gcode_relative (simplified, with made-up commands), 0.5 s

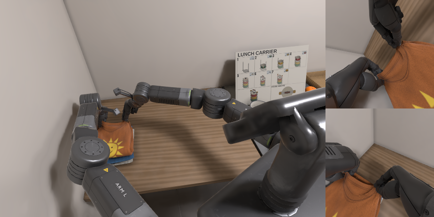R 690 68 77, -7 49 -87, 92 -30 -24, 0, tips 14 44 123, 24 49 125, 5 50 125, -10 42 58, -22 41 52. L 728 184 77, 4 34 -94, -75 63 20, 0, tips 14 -40 124, 24 -54 126, 6 -55 125, -10 -42 58, -22 -41 52. Base. Camera 30 249 764, 61 -38 -69, -56 -83 -4

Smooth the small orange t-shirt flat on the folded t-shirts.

T1 G91 G1 X3.4 Y-1.7 Z2.2 A-0.9 B-0.8 C0.0 S46.2
T1 M100 (thumb) 0.0 -16.3 0.3
T1 M100 (index) -1.1 15.7 -1.4
T1 M100 (middle) 0.8 16.6 -0.3
T1 M100 (ring) 0.2 -2.1 5.9
T1 M100 (little) -0.3 -1.3 5.6
T2 G91 G1 X3.1 Y-1.8 Z1.9 A-1.1 B-1.6 C0.0 S46.2
T2 M100 (thumb) -0.1 15.8 -0.2
T2 M100 (index) -1.6 -14.1 -1.4
T2 M100 (middle) -0.2 -11.4 -0.2
T2 M100 (ring) 0.1 1.3 4.5
T2 M100 (little) -0.2 1.1 4.8
